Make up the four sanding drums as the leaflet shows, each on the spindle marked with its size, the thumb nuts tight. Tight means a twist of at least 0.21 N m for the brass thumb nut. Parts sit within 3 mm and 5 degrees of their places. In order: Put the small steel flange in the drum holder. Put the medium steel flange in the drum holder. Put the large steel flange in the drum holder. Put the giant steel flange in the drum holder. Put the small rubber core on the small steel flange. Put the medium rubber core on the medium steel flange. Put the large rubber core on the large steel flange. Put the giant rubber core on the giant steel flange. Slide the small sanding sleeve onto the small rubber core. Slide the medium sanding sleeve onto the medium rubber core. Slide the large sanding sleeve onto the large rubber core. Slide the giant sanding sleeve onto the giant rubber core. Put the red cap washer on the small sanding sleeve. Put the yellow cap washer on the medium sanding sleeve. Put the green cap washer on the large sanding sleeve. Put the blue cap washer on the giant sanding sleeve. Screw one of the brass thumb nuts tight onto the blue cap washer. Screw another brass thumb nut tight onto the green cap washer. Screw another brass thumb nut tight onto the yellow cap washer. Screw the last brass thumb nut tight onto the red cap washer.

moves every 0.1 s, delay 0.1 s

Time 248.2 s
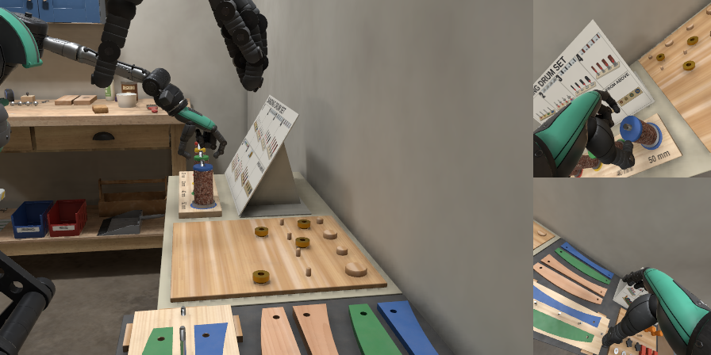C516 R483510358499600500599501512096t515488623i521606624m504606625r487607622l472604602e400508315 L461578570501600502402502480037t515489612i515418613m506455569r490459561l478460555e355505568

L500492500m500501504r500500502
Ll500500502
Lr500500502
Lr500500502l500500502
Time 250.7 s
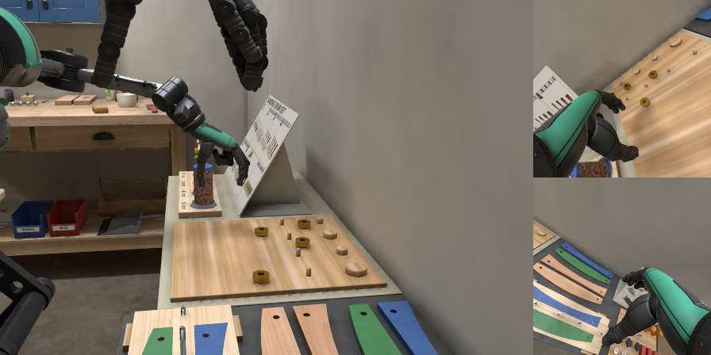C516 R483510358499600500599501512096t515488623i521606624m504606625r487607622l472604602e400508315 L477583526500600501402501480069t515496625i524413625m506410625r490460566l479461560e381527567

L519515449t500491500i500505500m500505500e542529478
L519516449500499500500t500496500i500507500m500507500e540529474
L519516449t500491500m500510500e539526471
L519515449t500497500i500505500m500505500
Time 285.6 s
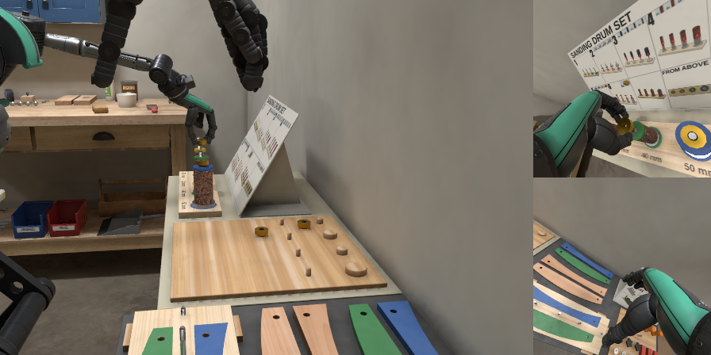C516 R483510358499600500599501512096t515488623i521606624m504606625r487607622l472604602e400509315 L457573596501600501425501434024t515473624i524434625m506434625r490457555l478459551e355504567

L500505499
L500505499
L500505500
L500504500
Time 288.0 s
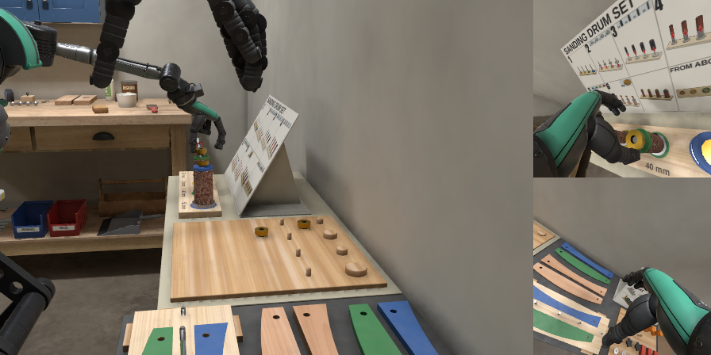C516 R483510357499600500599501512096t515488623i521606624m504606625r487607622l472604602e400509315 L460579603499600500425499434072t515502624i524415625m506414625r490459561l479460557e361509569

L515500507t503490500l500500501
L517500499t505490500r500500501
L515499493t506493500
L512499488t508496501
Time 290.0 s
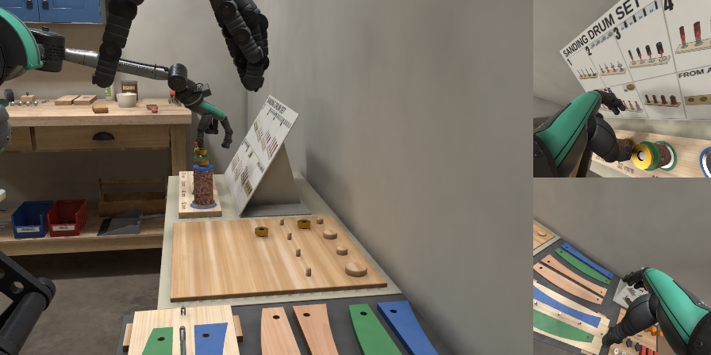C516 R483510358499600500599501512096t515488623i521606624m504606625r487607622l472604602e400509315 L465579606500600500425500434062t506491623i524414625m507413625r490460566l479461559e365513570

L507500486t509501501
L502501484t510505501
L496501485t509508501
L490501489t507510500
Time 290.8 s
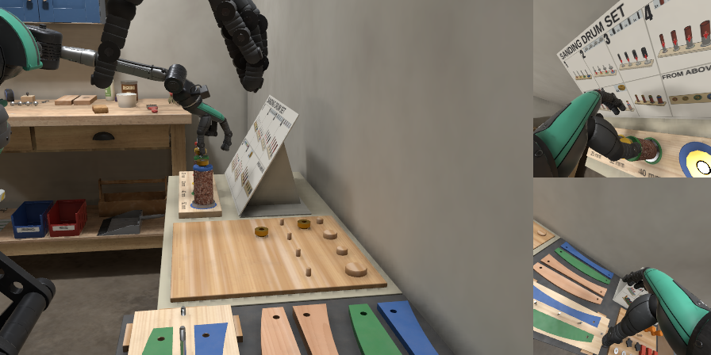C516 R483510357499600500599501512096t515488623i521606624m504606625r487607622l472604602e400509315 L464579599500600500425500434066t522495624i524414625m507413625r490460566l479461559e363511569

Lt492500500
L498500502t492497500
Lt492495500
Lt492493500
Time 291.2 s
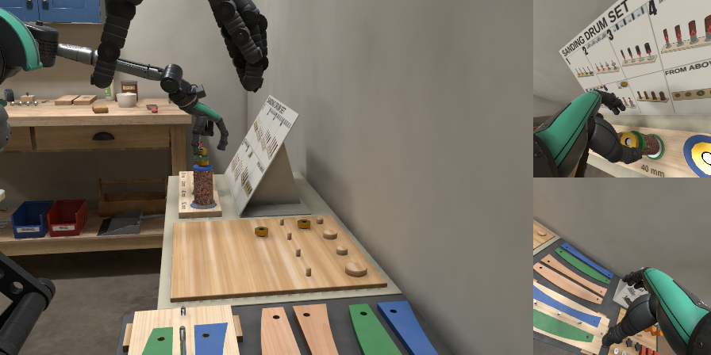C516 R483510357499600500599501512096t515488623i521606624m504606625r487607622l472604602e400509315 L462579600500600500425500434072t519501624i524414625m507413625r490460566l479461559e362510569

Lt493491500
Lt493490500
Lt495489500
Lt496488500
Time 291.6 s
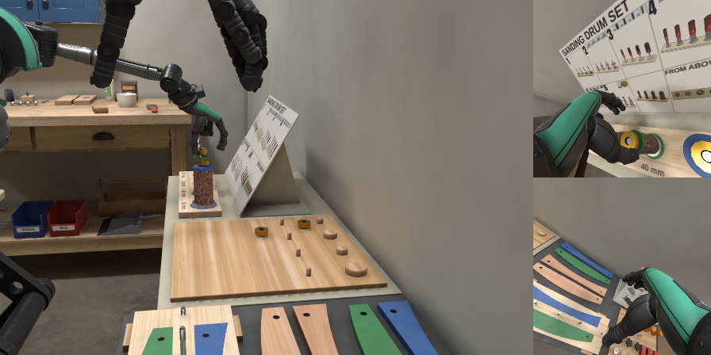C516 R483510357499600500599501512096t515488623i521606624m504606625r487607622l472604602e400509315 L462579600500600500425500434071t515500624i524414625m507413625r490460566l479461559e361509569

Lt497487500
Lt497486500
L499499507t498485500
L498499513t498484500
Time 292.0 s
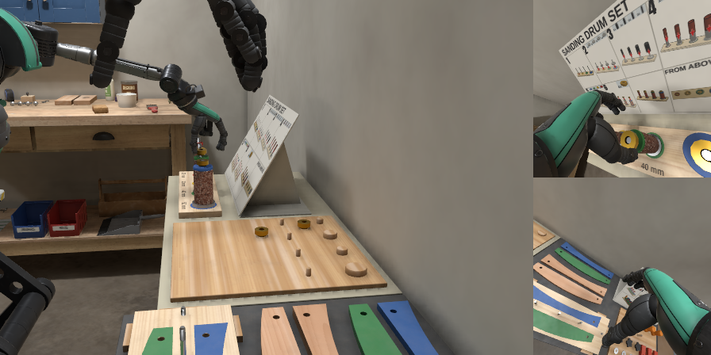C516 R483510357499600500599501512096t515488623i521606624m504606625r487607622l472604602e400509315 L461579599500600500425500434070t513499624i524414625m507413625r490460566l479461559e361509569

L500499517t499483500
L505500516t500482500
L511500511t504485500
L514500506t506491500
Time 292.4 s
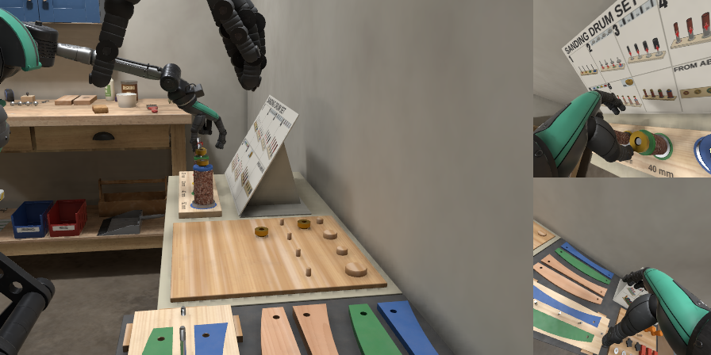C516 R482510358499600500599501512096t515488623i521606624m504606625r487607622l472604602e400509315 L461579605500600500425500434061t508489624i524414625m507413625r490460566l479461559e362510569

L514499501t505499501
L513498496t503508501
L510499492t501511500
L507500488t500510500
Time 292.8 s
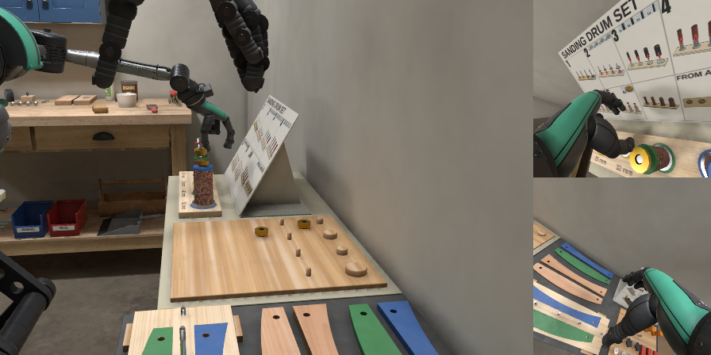C516 R483510357499600500599501512096t515488623i521606624m504606625r487607622l472604602e400509315 L466579606500600500425500434054t515483624i524414625m507413625r490460566l479461559e366514570

L501500487t500508500
L496501486t500508500
L490501488t500510500
L486501492t500513499
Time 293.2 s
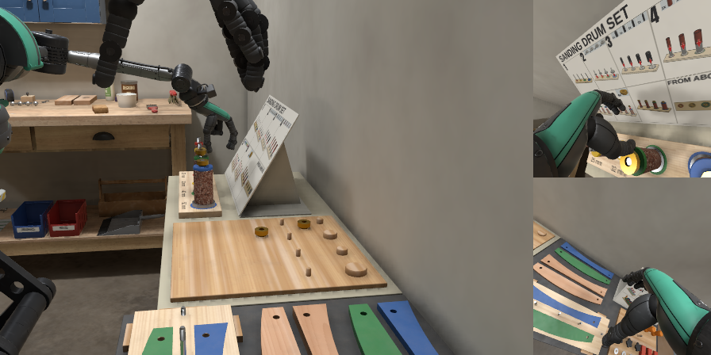C516 R483510358499600499599501512096t515488623i521606624m504606625r487607622l472604602e400509315 L468579601500600500425500434056t516485624i524414625m507413625r490460566l479461559e367514570

L484501499t497513499
L483501505t494511499
L486501510
L490500514t491502500
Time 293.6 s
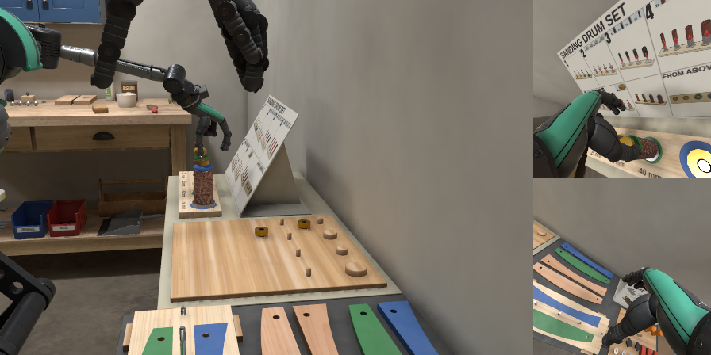C516 R483510357499600500599501512096t515488623i521606624m504606625r487607622l472604602e400509315 L463579599500600500425500434069t521498624i524414625m507413625r490460566l479461559e363510569

L496500516t491497500
L502500516t492493500
L509500513t495491500
L513499509t500490500
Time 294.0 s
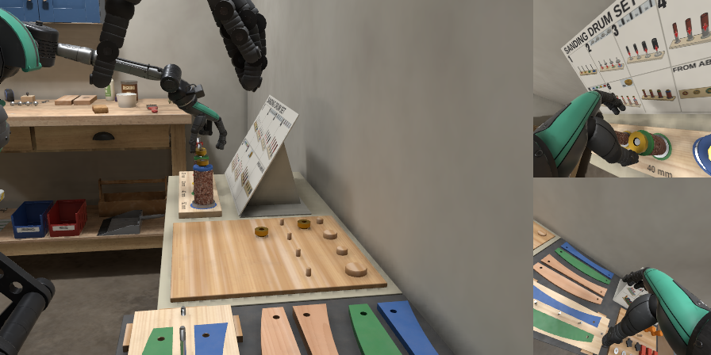C516 R483510357499600500599501512096t515488623i521606624m504606625r487607622l472604602e400509315 L461580604500600500425500434074t511502624i524414625m507413625r490460566l479461559e362510569

L515500501t503491500
L514499495t506492501
L511499490t507495501
L508500486t509498501
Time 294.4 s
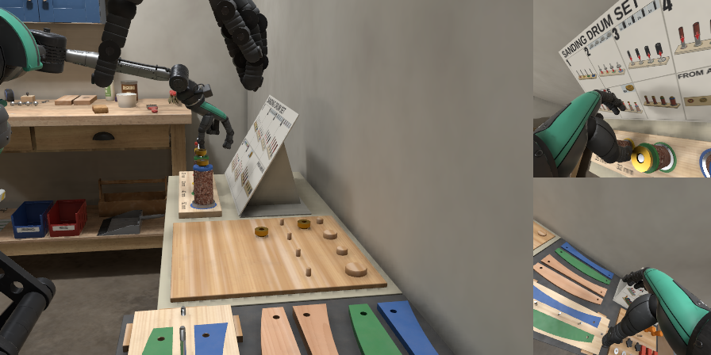C516 R483510358499600499599501512096t515488623i521606624m504606625r487607622l472604602e400509315 L466580606500600500425500434062t507491623i524414625m507413625r490460566l479461559e366514570

L503501484t510502501
L497501485t509506501
L491501489t505508501
L487500493t502508500
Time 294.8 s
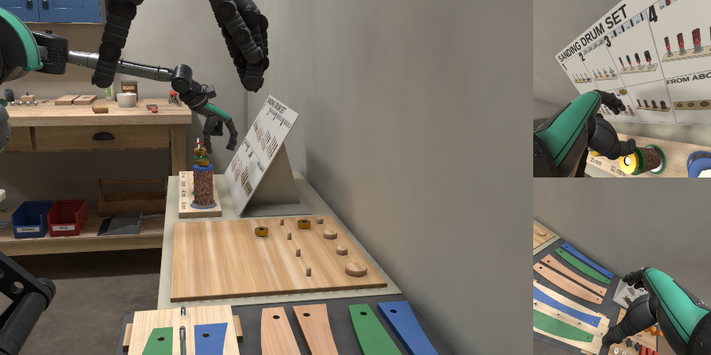C516 R483510357499600500599501512096t515488623i521606624m504606625r487607622l472604602e400509315 L468580601500600500425500434058t517486624i524414625m507413625r490460566l479461559e367514570

L485501499t498507500
L485500505t496506500
L488500510t494505500
L491500514t492503500
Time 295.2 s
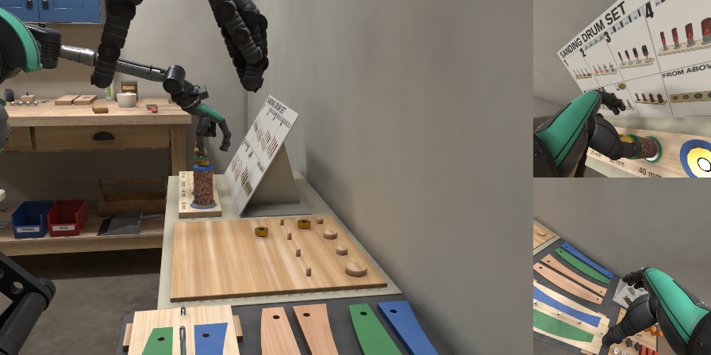C516 R483510357499600500599501512096t515488623i521606624m504606625r487607622l472604602e400509315 L463580599500600500425500434065t524494625i524414625m507413625r490460566l479461559e363510569

L496500517t491499500
L501500518t490493500
L508499514t489488500
L514499510t494485500
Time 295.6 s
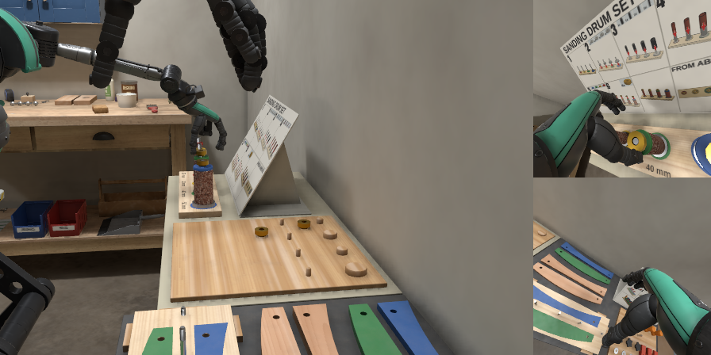C516 R482510357499600500599501512096t515488623i521606624m504606625r487607622l472604602e400509315 L460580604499600500425499434076t516505624i524414625m507413625r490460566l479461559e362510569

L517500502t499487500
L516499496t503490500
L512499490t505495501
L508499487t506499501
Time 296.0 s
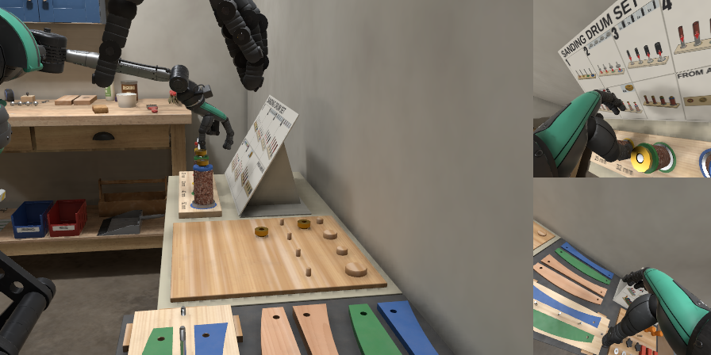C516 R483510358499600499599501512096t515488623i521606624m504606625r487607622l472604602e400509315 L466580606500600500425499434060t508488623i524414625m507413625r490460566l479461559e366514570

L502499486t506502501
L497500486t506506501
L491501489t504508500
L487501493t503512500
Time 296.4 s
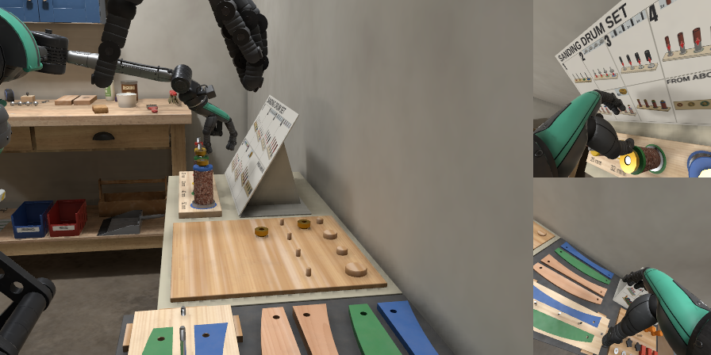C516 R483510358499600500599501512096t515488623i521606624m504606625r487607622l472604602e400509315 L468580601500600500425500434054t515482624i524414625m507413625r490460566l479461559e367514570

L485501498t499513500
L484501504t496513500
L488501506t493510500
Lt491506499
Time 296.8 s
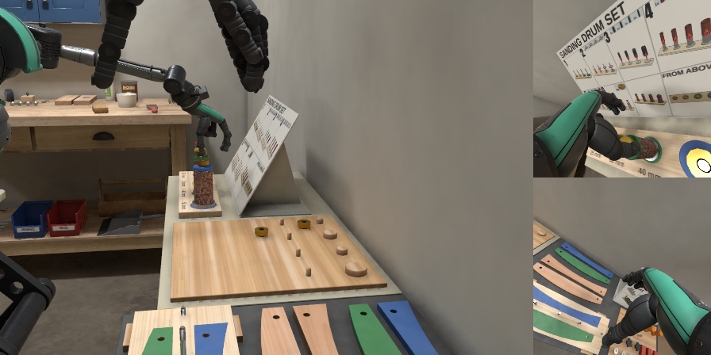C516 R483510357499600500599501512096t515488623i521606624m504606625r487607622l472604602e400509315 L463580599500600500425500434065t522494624i524414625m507413625r490460566l479461559e363510569

Lt491500500
Lt493496500
L500499502t495494500
L498499506t496492500
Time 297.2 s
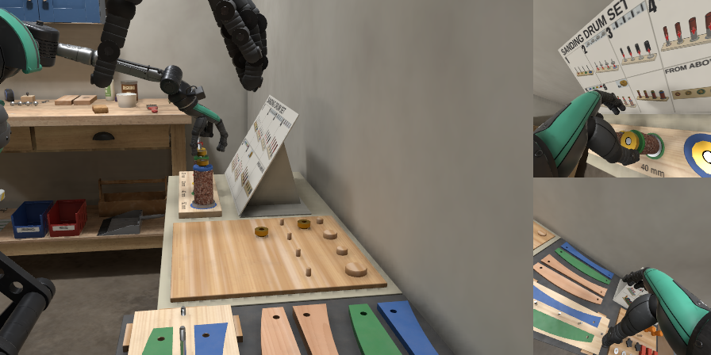C516 R483510358499600500599501512096t515488623i521606624m504606625r487607622l472604602e400509315 L462580600500600500425500434073t515502624i524414625m507413625r490460566l479461559e362509569

L496499511t497491500
L499500515t497489500
L504500516t499488500
L510500512t501488500
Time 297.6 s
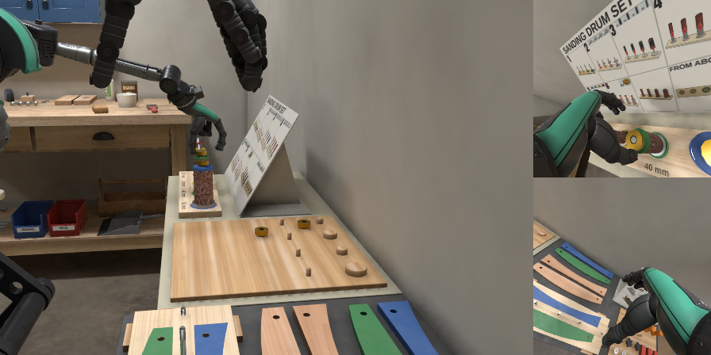C516 R483510357499600500599501512096t515488623i521606624m504606625r487607622l472604602e400509315 L460580603500600500425500434071t511499624i524414625m507413625r490460566l479461559e362509569

L514499507t504489501
L515499500t505493501
L514499495t506497501
L511499491t506501501
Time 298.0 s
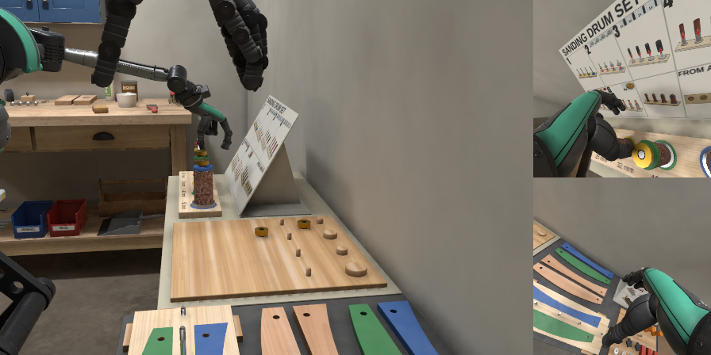C516 R483510358499600500599501512096t515488623i521606624m504606625r487607622l472604602e400509315 L465580607500600500425500434058t510487624i524414625m507413625r490460566l479461559e365513570

L508500488t505503500
L502500487t504505500
L497501486t502506500
L491500490t499506500
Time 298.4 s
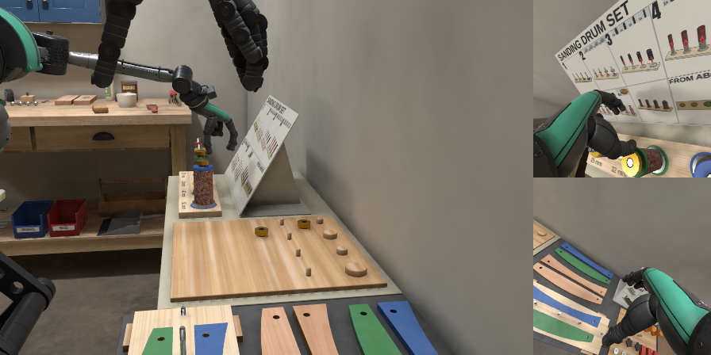C516 R483510358499600500599501512096t515488623i521606624m504606625r487607622l472604602e400509315 L468580602500600500425500434058t517487624i524414625m507413625r490460566l479461559e367515570

L487500493t498508500
L485500499t496508500
L484500505t494509500
L487500511t492507499
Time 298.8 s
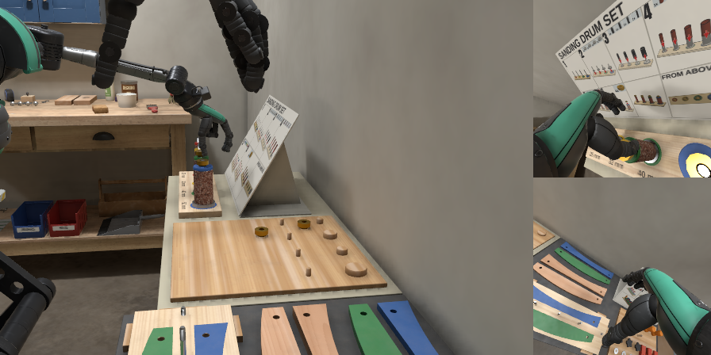C516 R483511357499600500599501512096t515488623i521606624m504606625r487607622l472604602e400509315 L465580599500600500425500434062t521490625i524414625m507413625r490460566l479461559e364511569

L490500515t489503499
L496500517t489497499
L502500518t490493500
L510500514t494491500
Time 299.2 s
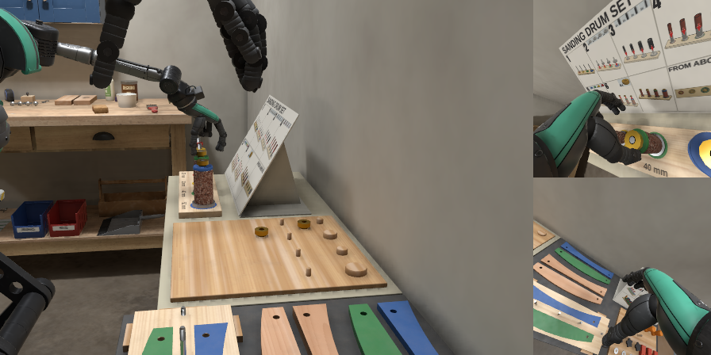C516 R483510357499600500599501512096t515488623i521606624m504606625r487607622l472604602e400509315 L460580603500600500425500434073t515502624i524414625m507413625r490460566l479461559e362509569

L514499508t499492500
L515499501t502493500
L514499495t505495501
L511499490t507497501
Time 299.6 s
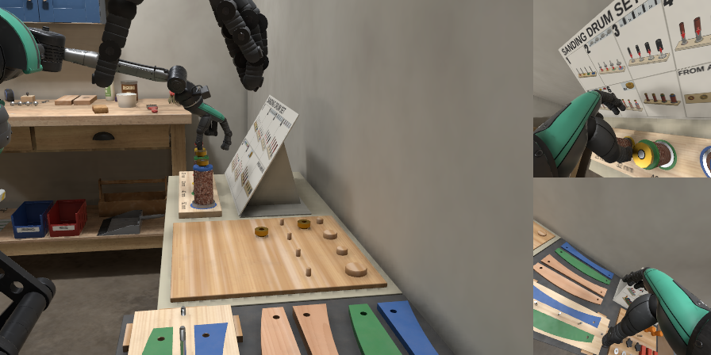C516 R483510358499600499599501512096t515488623i521606624m504606625r487607622l472604602e400509315 L465581607500600500425499434064t507492623i524414625m507413625r490460566l479461559e365513570

L508500486t508500501
L504500481t509504501
L500500477t508507501
L491501480t506509501
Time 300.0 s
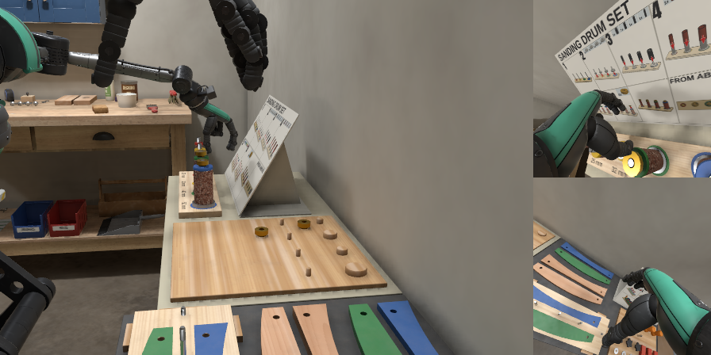C516 R483510358499600499599501512096t515488623i521606624m504606625r487607622l472604602e400509315 L468580602500600500425500434056t513485624i524414625m507413625r490460566l479461559e367515570

L483500488t501499500i500502500m500502500
L479500499500496500500t498490499i500508500m500507500
L479500508500491500500i500513500m500512500
L483500506500489500500t498491500i500511500m500512500e491495499
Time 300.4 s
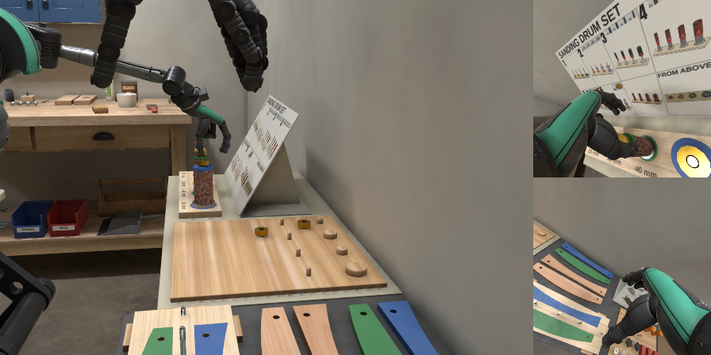C516 R483510357499600500599501512096t515488623i521606624m504606625r487607622l472604602e400509315 L463580596500600500426500433057t517488625i524416625m507415625r490460566l479461559e363510569

L487500502500488500500t495497500i499500500m499500500
L491499498500488500500t495492499i499498500m500498500r500500498l500500498
L492500496500488500500t497487498i499501500m500500499r500500497
L496499496500492500500t499487498l501500497
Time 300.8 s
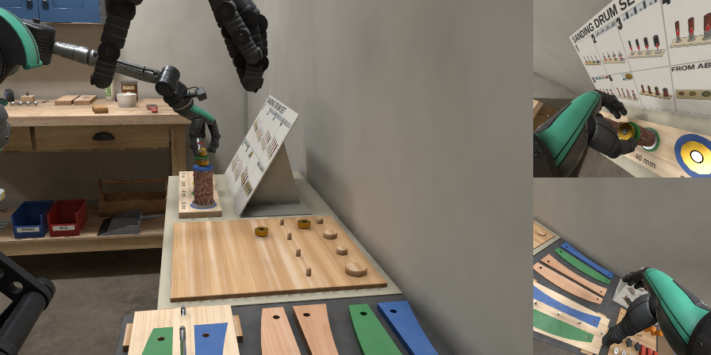C516 R483510357499600500599501512096t515488623i521606624m504606625r487607622l472604602e400508315 L458580597500600500437500423045t518484625i523424625m506423625r490460566l479461559e360508569

Lt500486498i500508499m500508499r500500497
Lt500488498i500508499m500508499r500500497l501499498
Ll501499498
L501499501500500500500t500504501i501499501m500499502r500500505l500501504
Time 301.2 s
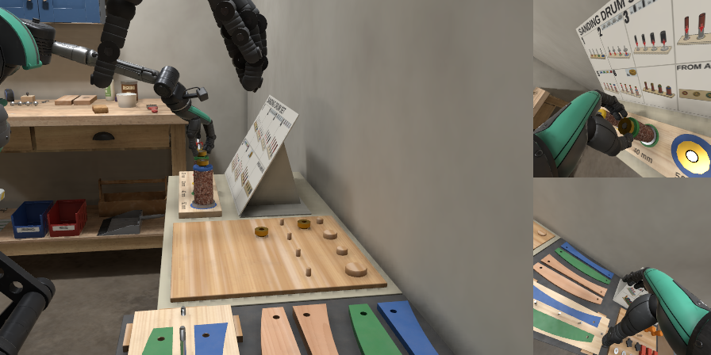C516 R483510357499600500599501512096t515488623i521606624m504606625r487607622l472604602e400508315 L456580596500600500444500417029t515474624i523431625m506429624r490460561l479460556e360508569

L501500501t500501501m500498502
Lt500496499i500501500m500500501r499500503l500501503
Lt500501500i501500500m500501500r499500501l500500501
Lt500499500i500502500m500502500
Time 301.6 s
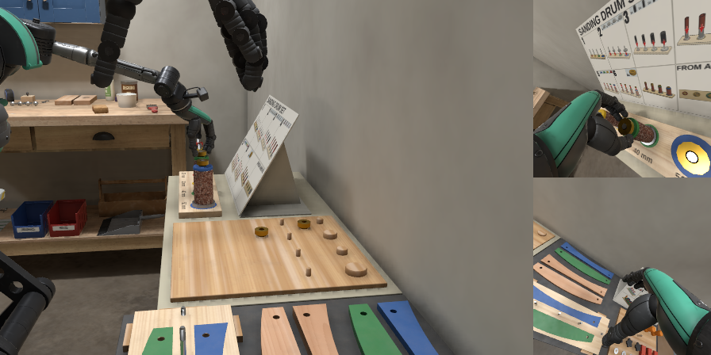C516 R483510358499600500599501512096t515488623i521606624m504606625r487607622l472604602e400508315 L456581596500600500444500417030t515475624i524431625m506430625r490460565l479461559e360508569

L500500501t501500500i500504500m500505500
hold
Li500505500m500505500
Lt500499500i500499500
L500500500500503500500t501489498i499504499m500504498r500499499l500500499
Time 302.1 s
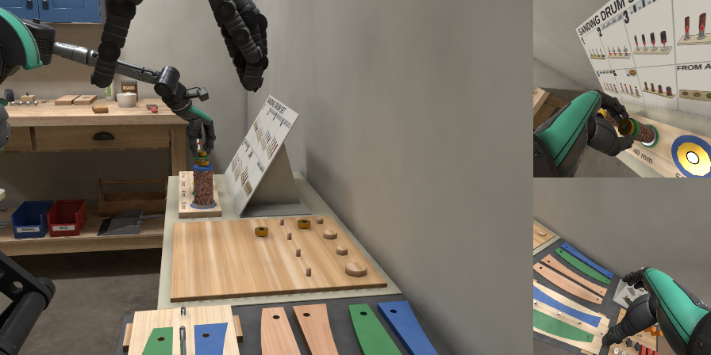C516 R483510358499600500599501512096t515488623i521606624m504606625r487607622l472604602e400508315 L456581596500600500444500417027t515477624i524434626m506435626r490460566l479461559e360508569

L500500499500507500500t502477494i498509497m499509496r500499497l500500498
L500500499500511500500t502474492i498512496m499511495r500500497l501500497
L500500500500515500500t502478494i499510497m500509496r500500497l501499497
L500500500500517500500i499512497m500511496r500500497
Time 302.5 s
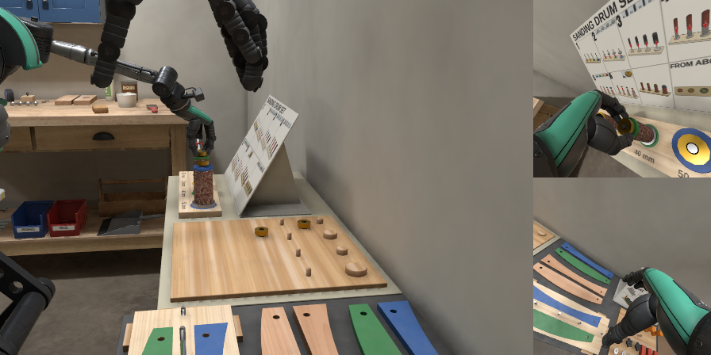C516 R483510358499600500599501512096t515488623i521606624m504606625r487607622l472604602e400508315 L456581596500600500435500424024t516474624i523435625m506435625r490460563l479461557e359507568

L500500500500517500500t501478493l501499498
L500500499500517500500t501477493r500500497l500500498
L500500499499517500500t501476492i498512496l500500498
L500501499499517500500m500511495r500499497l500500498
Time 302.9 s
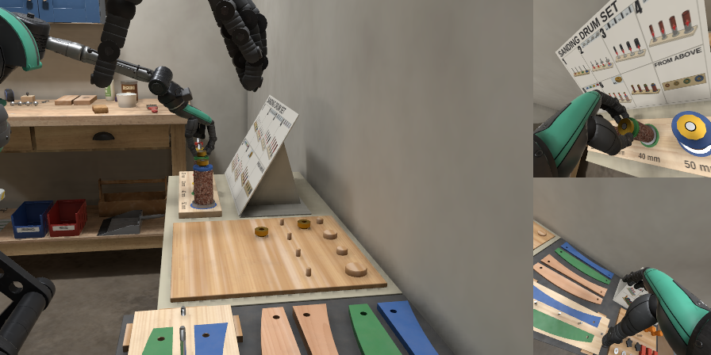C516 R483510358499600500599501512096t515488623i521606624m504606625r487607622l472604602e400508315 L456580596500600500419500442023t516474624i524435625m506436625r490460560l479460554e357505568

L500501499500517500500t501476492i498513496m500512495l500499498
L500500499500518500500t501474491r500499498l500499498
L500500499500518501500t501471489i498515495m500514494r500499498
L500501499500517500500t501470489l500499499
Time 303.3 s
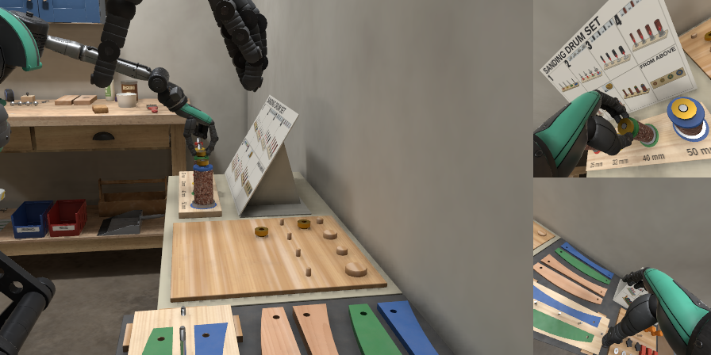C516 R483510358499600500599501512096t515488623i521606624m504606625r487607622l472604602e400508315 L456580596500600500408500460023t516473624i524435625m506435625r490459557l478459552e356504568

L500500499500517500500r500499499
L500500499499518500500r500498499
L500501499499518500500
L500500499500518500500
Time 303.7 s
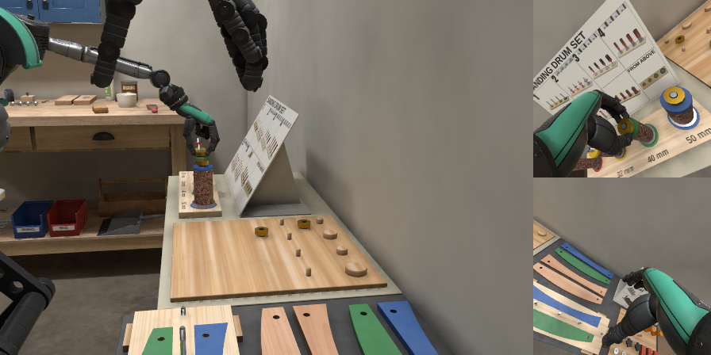C516 R483510358499600500599501512096t515488623i521606624m504606625r487607622l472604602e400508315 L456581596500600500401500487023t515473624i524435625m506435625r490457556l478458551e357506568

L500500498500517500500
L500500498500517500500
L500500498500518500500
L500500498500518500500
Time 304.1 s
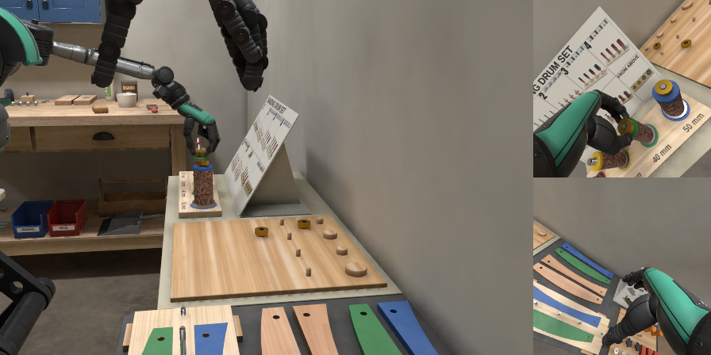C516 R483510358499600500599501512096t515488623i521606624m504606625r487607622l472604602e400508315 L456581596500600500401500511023t515473624i524436625m506435625r490457556l478458551e358508569

L500500498500518500500
L500500498500518501500
L500500498500518501500
L500499498500518500500
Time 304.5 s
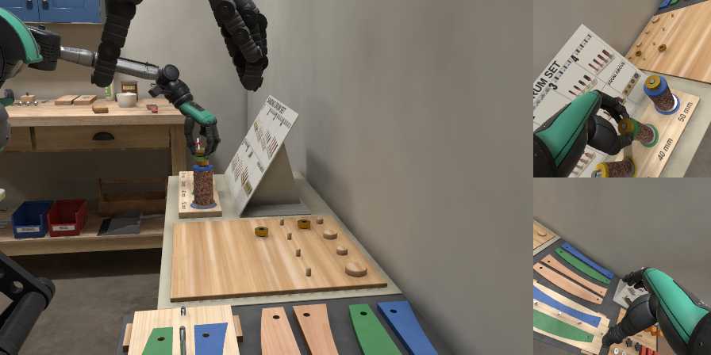C516 R483510358499600500599501512096t515488623i521606624m504606625r487607622l472604602e400508315 L457581596500600500406500535022t517473624i524436625m506436625r490457556l478458551e362512569

L500499498500518500500
L499499498500514501500
L499499497500510501500
L499499497500507500500t496470489i497515495m500512495
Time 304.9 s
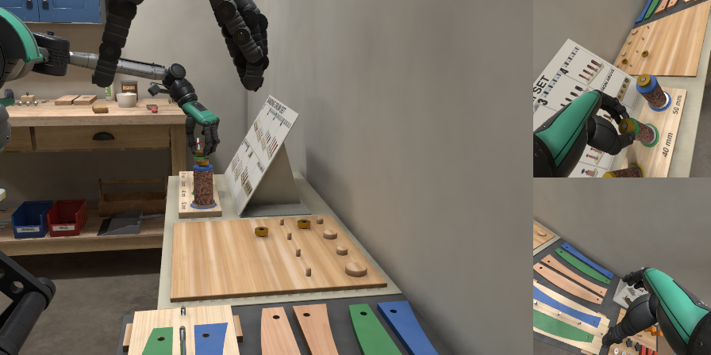C516 R483510358499600499599501512096t515488623i521606624m504606625r487607622l472604602e400508315 L457581596500600500415500553022t520473624i524435625m506437625r490457556l478458551e368515570

L499499497500507500500
L499499497500507501500t494470489
L500499499500499500500
hold
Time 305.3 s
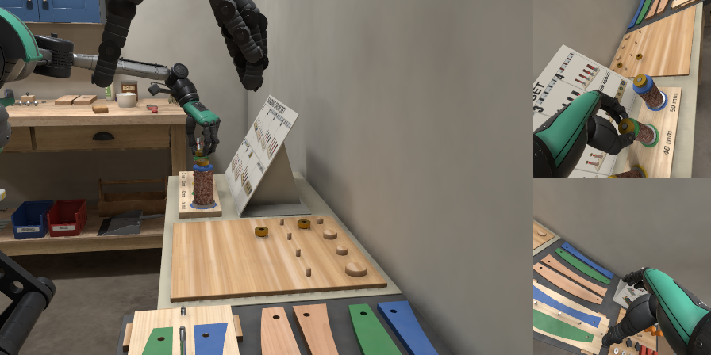C516 R483510358499600499599501512096t515488623i521606624m504606625r487607622l472604602e400508315 L457581596500600500420500560022t520474624i523435625m506437625r490457556l478458551e370517570

Lt493470488i499515495m500511495
L499499499500501500500
hold
Lt494474491i498512496m500510496
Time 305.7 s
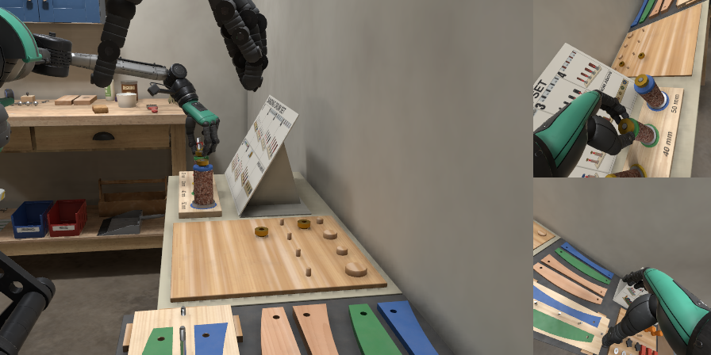C516 R483510358499600500599501512096t515488623i521606624m504606625r487607622l472604602e400508315 L457581596501600500418501557022t519473624i524436625m505437625r490457556l478458551e369516569

L500499499500499501500t497489497i499505498m500504498
L499500498500498501500t500501500i500499500m501500500
L499500498500497501500t500501500i500499500m500499500
L499500498500497501500t500501500i500498500m500498500
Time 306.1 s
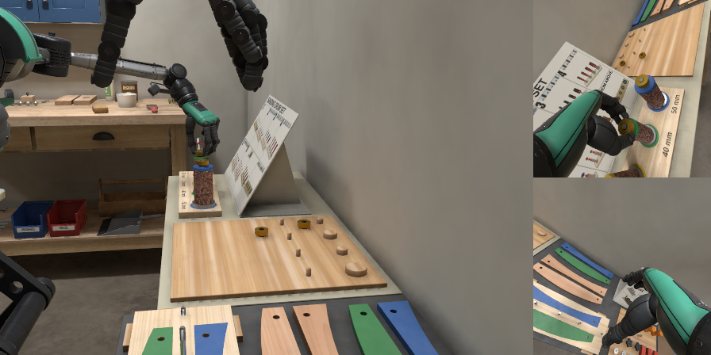C516 R483510358499600500599501512096t515488623i521606624m504606625r487607622l472604602e400508315 L457581596501600500416500555025t519476624i524435625m505436625r490457556l478458551e369516570

L499500500500497500500t500501500i500497500m500498500
L499500500500497500500t500503500i500495500m500496500
L500500500500497500500t498507500i500492501m501489500r500501502l500500503
Lt497505500i500493500r500502506l500501504
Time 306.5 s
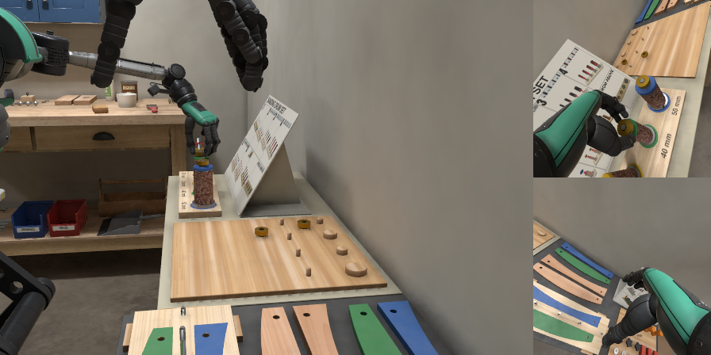C516 R483510357499600500599501512096t515488623i521606624m504606625r487607622l472604602e400508315 L456581595500600500414500551032t519478624i524431625m505432625r490457556l478458551e367515570

Lm501494500r500502504l501502506
Lt498500500r500502506
L499498500t499498500i500501500m500502500r500501506l501501504
L500489499t499495500i500501500m500501500
